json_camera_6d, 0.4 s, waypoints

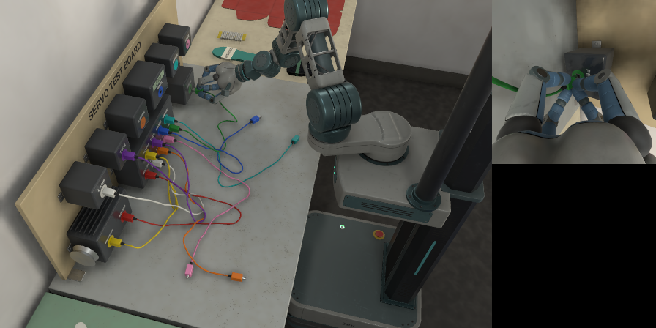R -153 -261 1603, -84 19 51, -16 -98 11, 10, tips 0 -21 155, 9 0 150, 0 8 150, -18 0 154. Base. Camera 1932, 1 -65 -76
{"arm": {"position": [-0.153, -0.261, 1.603], "rotation": [-0.523, -0.010, -0.853, -0.160, -0.981, 0.110], "gripper": 0.010, "thumb": [0.000, -0.021, 0.155], "index": [0.009, 0.000, 0.150], "middle": [0.000, 0.008, 0.150], "ring": [-0.018, 0.000, 0.154]}, "base": [0.000, 0.000, 0.000]}

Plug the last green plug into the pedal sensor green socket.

{"arm": {"position": [-0.153, -0.261, 1.603], "rotation": [-0.522, -0.009, -0.853, -0.161, -0.981, 0.109], "gripper": 0.000, "thumb": [0.000, -0.008, 0.149], "index": [0.000, 0.000, 0.145], "middle": [0.000, 0.000, 0.145], "ring": [0.001, -0.001, 0.143]}, "base": [0.000, 0.000, 0.000]}
